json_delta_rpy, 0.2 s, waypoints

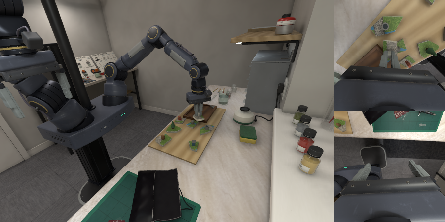R 313 -325 1118, 0 0 -100, 0 -100 0, 110. L 590 174 858, -1 0 -100, -79 -61 0, 9. Base. Camera 762 -512 1253, -41 79 -47, 90 42 -9

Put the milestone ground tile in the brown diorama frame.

{"right": {"position": {"x": 0.1, "y": -0.2, "z": -0.1}}, "left": {"position": {"x": 7.0, "y": 32.9, "z": -7.6}, "rotation": {"roll": 0.0, "pitch": 0.1, "yaw": -20.4}, "grip": 0.00}, "base": {"forward": -0.1, "left": 0.0, "turn_left": 0.0}}
